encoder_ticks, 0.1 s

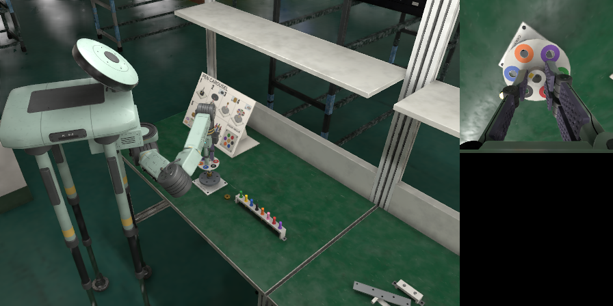R joints 81 102 -60 138 -59 100 -86, 496 -40 932, 0 0 -100, 52 85 0, 23. Torso joints 585. Base. Camera 199 -1408 2013, 22 77 -60, 96 -28 0
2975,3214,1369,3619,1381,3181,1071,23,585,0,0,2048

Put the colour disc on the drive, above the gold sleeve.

3014,3221,1351,3622,1371,3165,1066,15,585,0,0,2048
